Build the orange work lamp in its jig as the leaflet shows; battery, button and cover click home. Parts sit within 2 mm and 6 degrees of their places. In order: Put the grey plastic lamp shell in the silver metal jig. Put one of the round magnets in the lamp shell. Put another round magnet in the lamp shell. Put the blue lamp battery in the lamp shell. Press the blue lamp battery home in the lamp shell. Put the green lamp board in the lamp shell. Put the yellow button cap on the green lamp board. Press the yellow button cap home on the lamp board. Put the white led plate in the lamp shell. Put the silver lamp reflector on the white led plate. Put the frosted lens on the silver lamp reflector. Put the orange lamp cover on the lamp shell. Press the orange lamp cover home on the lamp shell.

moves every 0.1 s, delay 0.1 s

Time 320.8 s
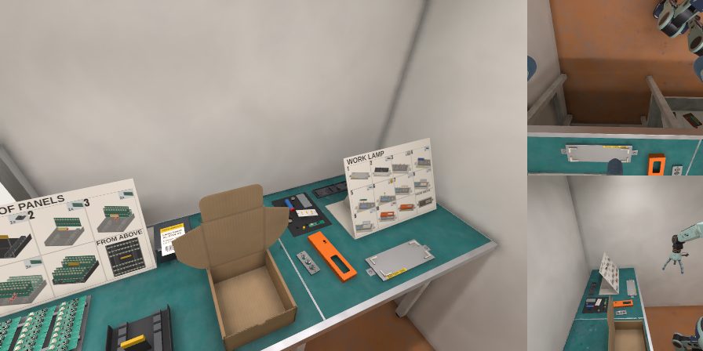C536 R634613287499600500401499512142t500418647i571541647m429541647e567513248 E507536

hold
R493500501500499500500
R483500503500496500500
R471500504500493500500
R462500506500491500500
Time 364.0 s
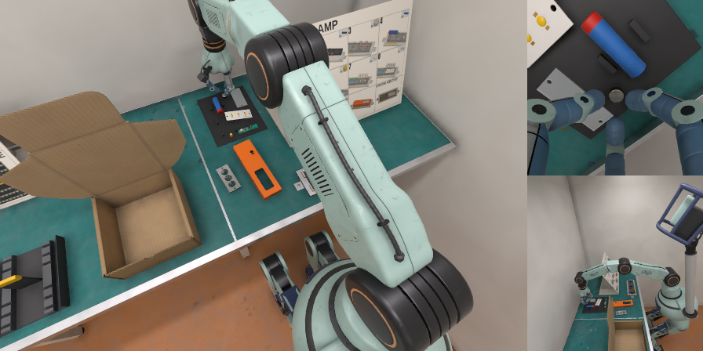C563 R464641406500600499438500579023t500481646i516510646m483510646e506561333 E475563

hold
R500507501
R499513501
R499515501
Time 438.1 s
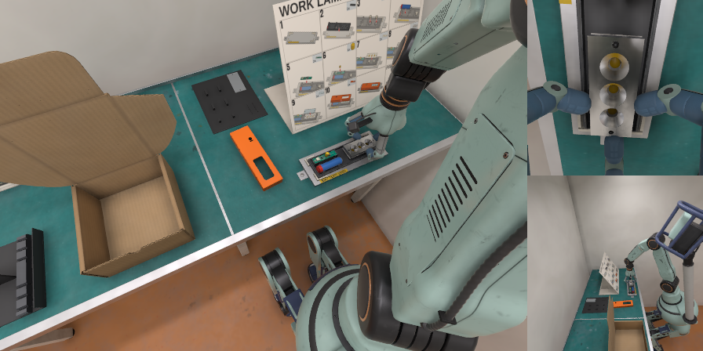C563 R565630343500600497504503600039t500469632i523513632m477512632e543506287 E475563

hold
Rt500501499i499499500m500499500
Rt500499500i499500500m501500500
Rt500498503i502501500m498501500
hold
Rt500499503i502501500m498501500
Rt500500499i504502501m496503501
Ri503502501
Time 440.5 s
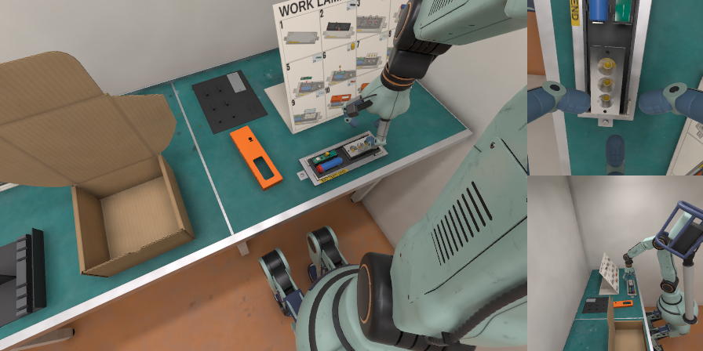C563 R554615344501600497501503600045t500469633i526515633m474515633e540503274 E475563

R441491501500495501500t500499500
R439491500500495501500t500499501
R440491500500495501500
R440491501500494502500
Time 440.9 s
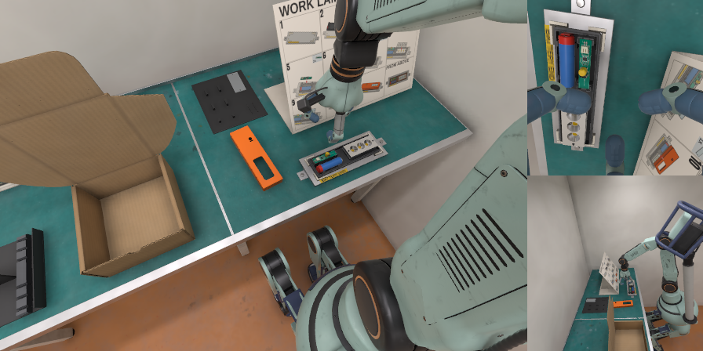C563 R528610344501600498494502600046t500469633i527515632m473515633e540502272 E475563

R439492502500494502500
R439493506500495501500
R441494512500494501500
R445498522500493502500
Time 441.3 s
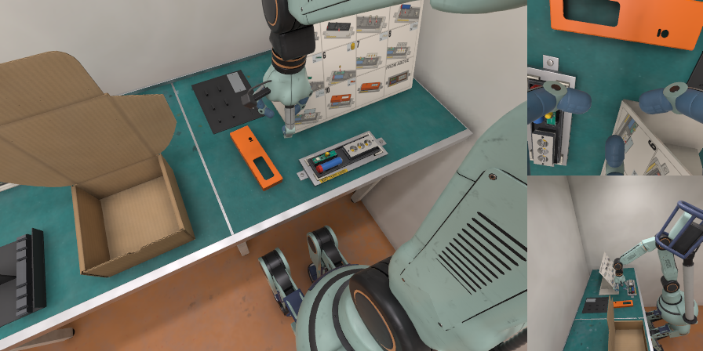C563 R502607346501600498485502599046t500469633i527515632m473515633e536505280 E475563

R450502531501493502500
R461507542501493501500
R471511550500494501500
R482515556500494501500
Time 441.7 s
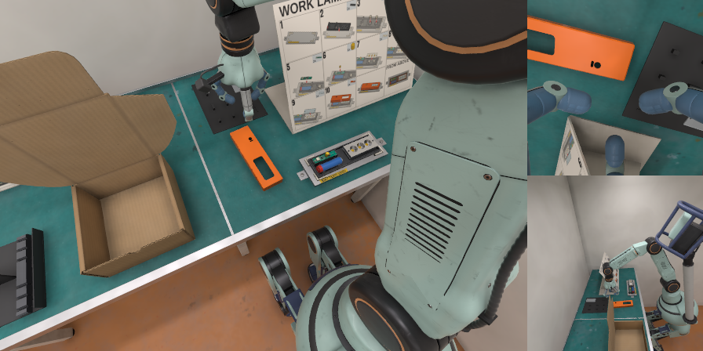C563 R483608361501600498475502597046t500469633i527515632m473515633e525514297 E475563

R491517558501494501500
R496517557502495501500
R497518555501495501500
R498519547501496501500
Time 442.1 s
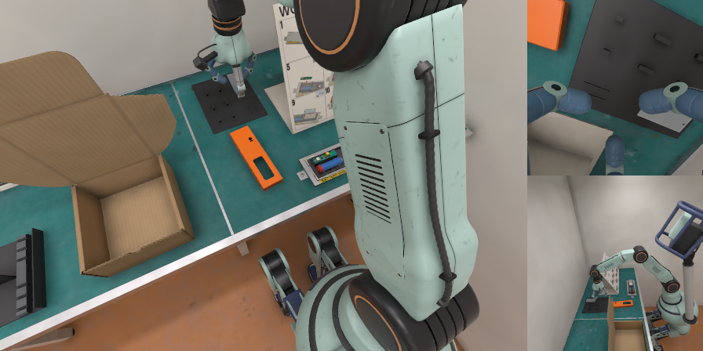C563 R478614385500600498467502595046t500469633i527515632m473515633e517530315 E475563

R498520537501497501500
R499520526502498500500
R500522517501498500500
R500520509
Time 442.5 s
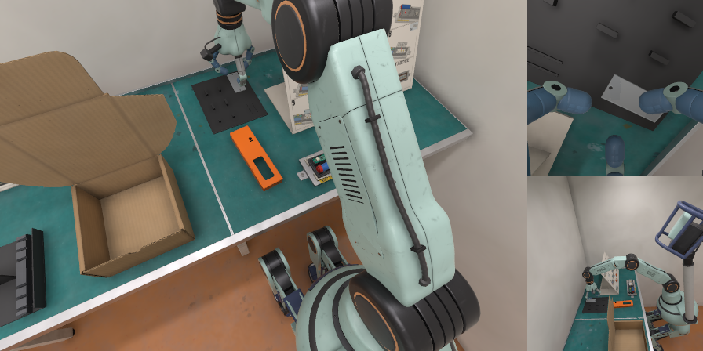C563 R477623399500600499463501593046t500469633i527515632m473515633e515543324 E475563

R500517504
R500510501
hold
hold
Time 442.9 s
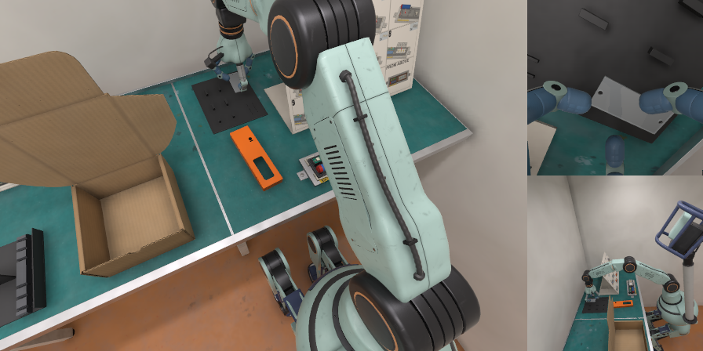C563 R477629401500600499463501593046t500469633i527515632m473515633e514545326 E475563

R500506500501500500500
R500513501
R500515501
R500512500
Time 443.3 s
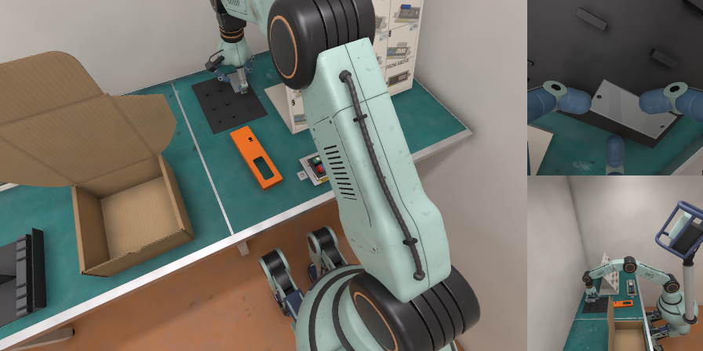C563 R477632401500600500463500593046t500469633i527515632m473515633e514546326 E475563

R500507500
hold
Rt500504500i496498500m504498500
Rt500509500
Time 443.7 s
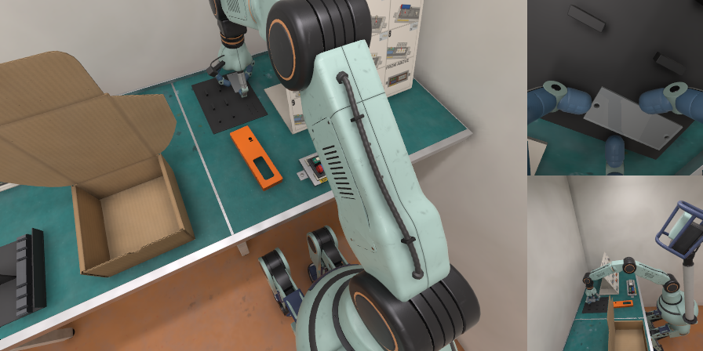C563 R477635401500600500463500593045t500469633i527515632m473515633e514546326 E475563

Rt500506500i496498500m504498500
Rt500504500i496498500m504498500
Rt500498500i497499499m503499499
Rt500499499
hold
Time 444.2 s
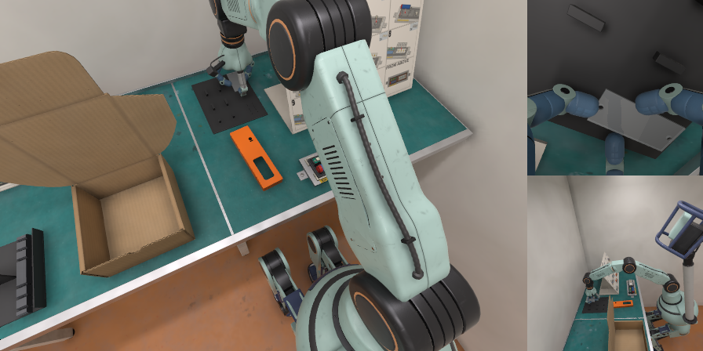C563 R477635401500600500463500593038t500475632i524513633m476513633e514546326 E475563

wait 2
R500498500
R500495500
R500490500
R500487500
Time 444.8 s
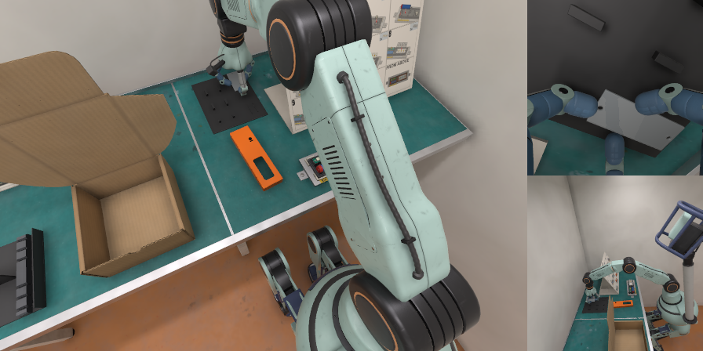C563 R477632401500600500463500593037t500475632i524513633m476513633e514546326 E475563

R500486500
R500487500
R500492500
hold
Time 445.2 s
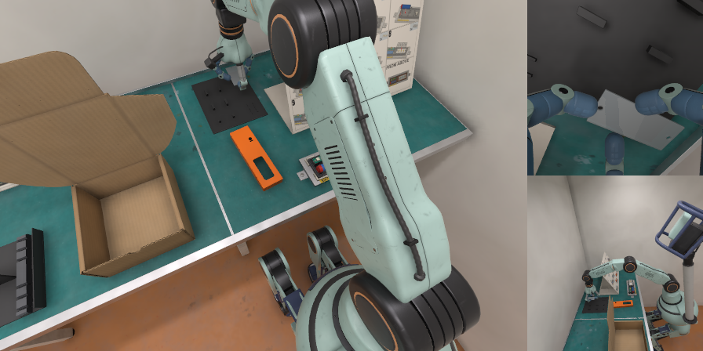C563 R477627401500600500463500593037t500475632i524513633m476513633e514544325 E475563

hold
R500490497500501500500
R500478492500503500500
R500470476500508500500
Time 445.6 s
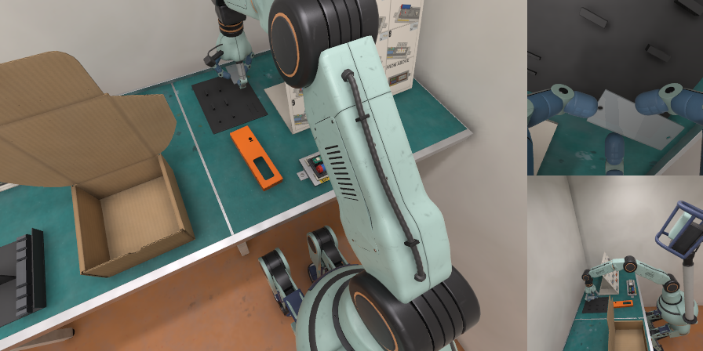C563 R477623399500600500465500593037t500475632i524513633m476513633e515541323 E475563

R500469459500514500500
R500471448500518500500
R503476443500521500500
R509480441500522500500
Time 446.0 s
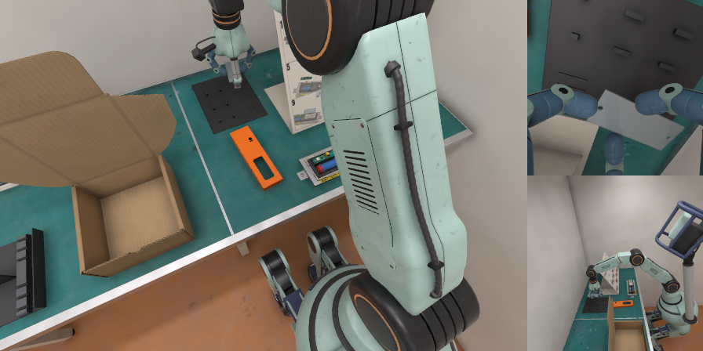C563 R478612382500600501485499599037t500475632i524513633m476513633e520522306 E475563

R517483441499523500500
R527487444499524500500
R535491448499523500500
R542494453499522499500
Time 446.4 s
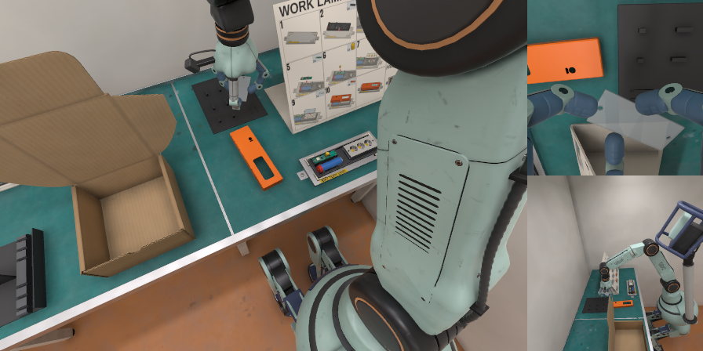C563 R487605357500600502520498598037t500475632i524513633m476513633e532507286 E475563

R547498457499522499500
R551502464499523499500
R555505469499523499500
R557509477499523499500
